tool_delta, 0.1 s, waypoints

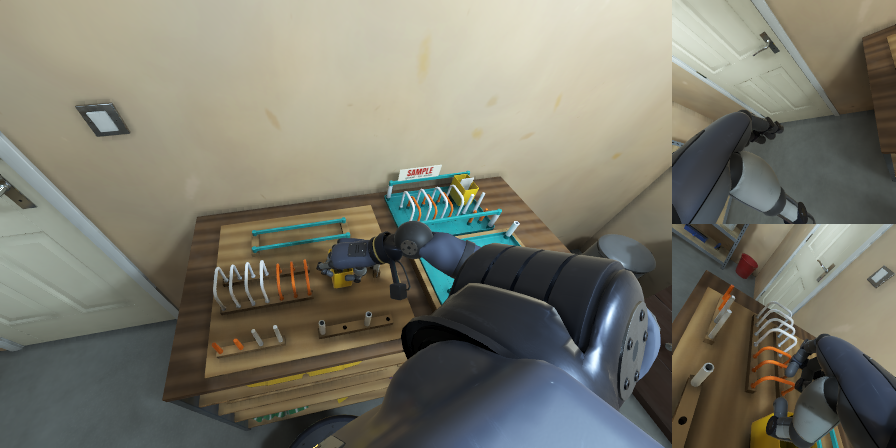R 6 584 341, -20 97 9, -97 -21 13, 15, tips 17 26 106, 17 68 108, 6 43 74, -10 40 66, -21 39 60. L -464 329 -31, 0 100 0, 66 0 -75, 96, tips 15 12 123, 21 -106 124, 4 -106 125, -13 -107 122, -28 -104 102. Base. Head -41 49. Camera 758, 0 75 66, 100 0 0

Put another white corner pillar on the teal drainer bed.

R478456498523504519502t500500501i500500500m500500500r500500500l500501499 L500501500 B500500500 E502500
